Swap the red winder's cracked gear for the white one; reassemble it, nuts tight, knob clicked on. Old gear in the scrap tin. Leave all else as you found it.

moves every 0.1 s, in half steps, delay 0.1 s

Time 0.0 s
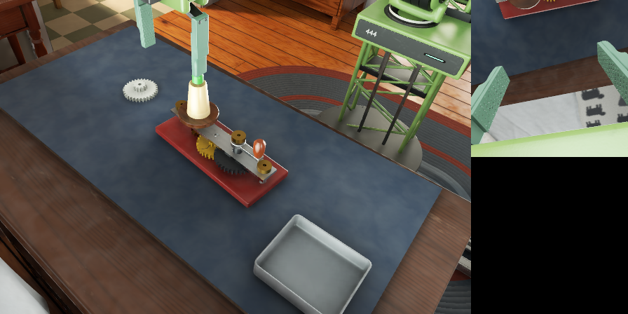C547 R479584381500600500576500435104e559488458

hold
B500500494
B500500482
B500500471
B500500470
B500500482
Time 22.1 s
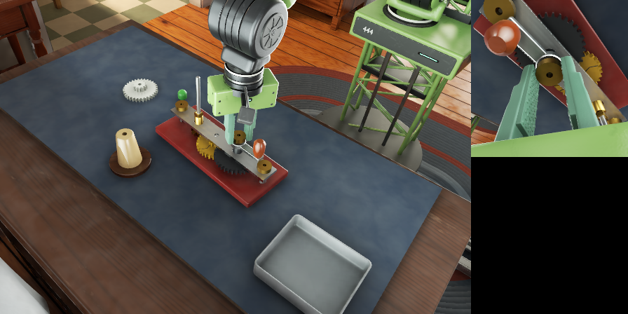C547 R507631382500600500407500462026e564491448

R500500500500418500500
R500500500500418500500
R500500500500418500500
R500498500500418500500
R498498500500418500500
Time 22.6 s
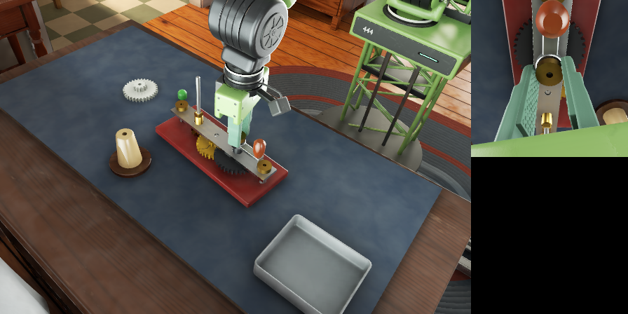C547 R507631382500600500460500408026e564491448

R498498500500418500500
R498498500500420500500
R500500500500420500500
R500500500500418500500
R500500500500418500500
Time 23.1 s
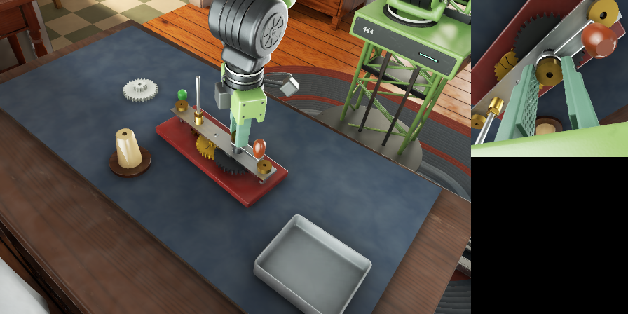C547 R507631382500600500535500406026e564491448

R498500500500418500500
R498500500500418500500
R500500500500418500500
R500498500500420500500
R500498500500420500500
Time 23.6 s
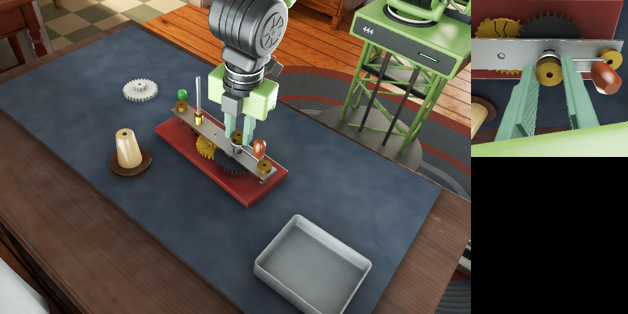C547 R507631383500600500590500457026e564491448

R500500500500418500500
R500500500500418500500
R500500500500418500500
R500500500500418500500
R500500500500418500500
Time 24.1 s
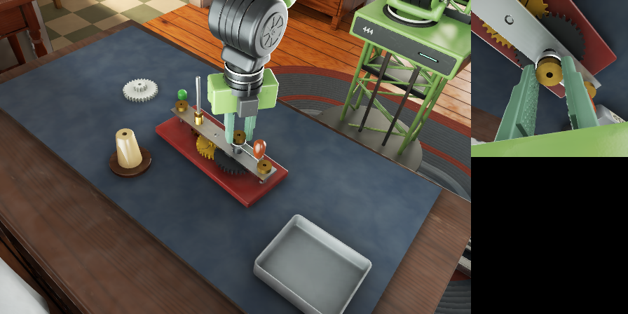C547 R507631383500600500595500532026e564491448

R500500500500418500500
R500500500500418500500
R500500500500420500500
R500498500500420500500
R500498500500418500500
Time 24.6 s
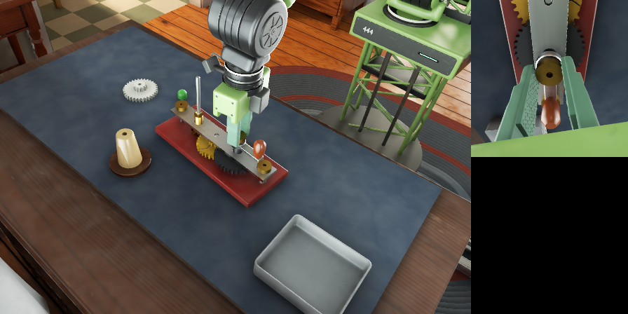C547 R507631382500600500546500589026e564491448

R500498500500418500500
R500498500500418500500
R500498500500418500500
R500500500500418500500
R500500500500432500500
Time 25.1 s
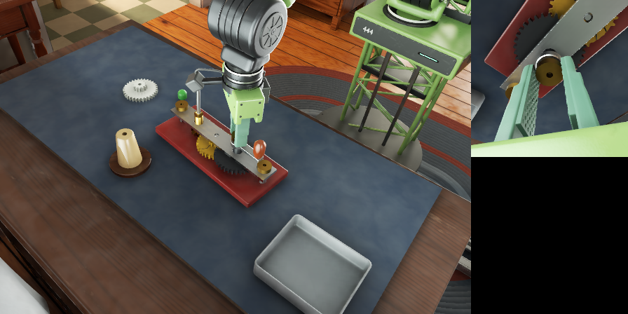C547 R507631382500600500471500596026e564491448

R500500500500464500500
hold
R500500500500498500500
hold
hold
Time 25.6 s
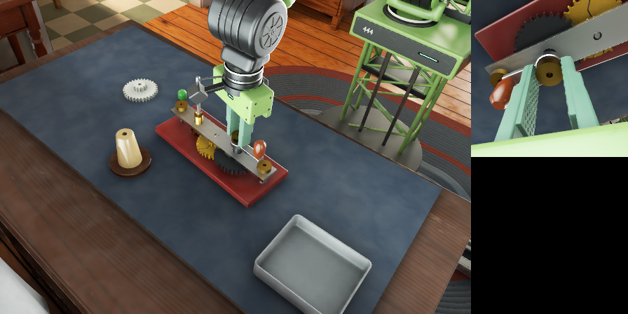C547 R507631382500600500442500582026e564491448

R500500500500534500510
R500500500500568500507
R500500500500582500500
R500500500500582500500
R500500500500582500500
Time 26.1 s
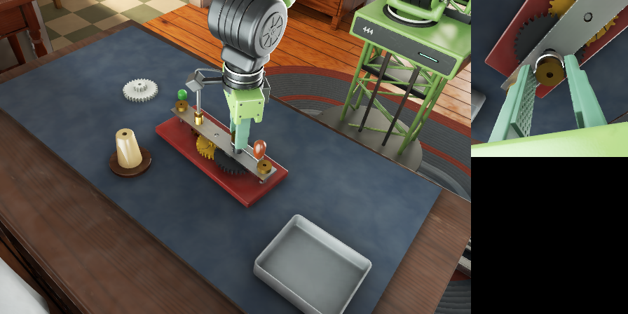C547 R507631382500600500487500599033e564491448

R500500500500582500500
R500500500500582500500
R500500500500582500500
R500500500500582500500
R500500500500580500500
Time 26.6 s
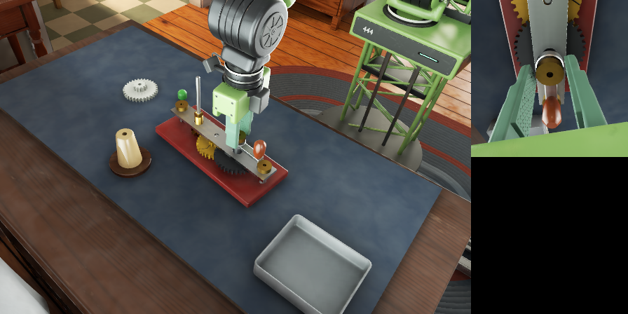C547 R507631382500600500560500580033e564491448

R500500500500580500500
R500500500500582500500
R500500500500582498500
R500500500500582498500
R500500500500582500500
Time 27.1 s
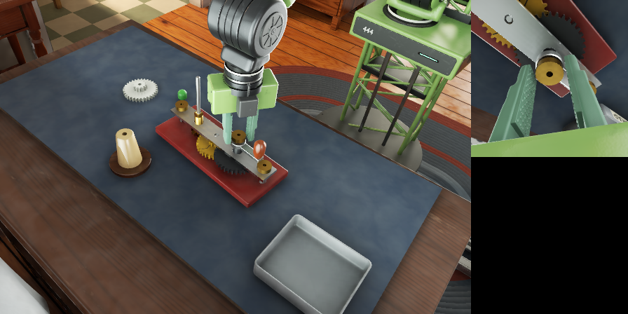C547 R507631382501600500599499516033e564491448

R500500500500582500500
R500500500500580500500
R500500500500580500500
R502498500500582500500
R500500500500582500500
